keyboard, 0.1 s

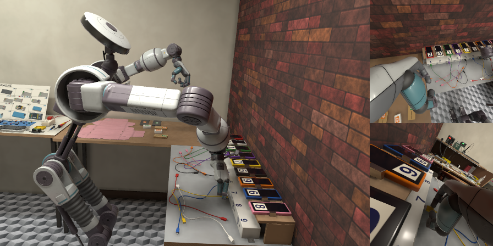R 218 685 1156, 7 99 -14, -7 -14 -99, 2, tips 24 42 133, 27 73 136, 9 56 78. L -28 288 1850, -33 81 -49, -90 -42 -8, 9, tips 24 -37 133, 26 -80 135, 9 -54 93. Base. Camera 707, 2 28 96, 100 -6 0

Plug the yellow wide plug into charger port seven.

R> d2 x2 L> x1
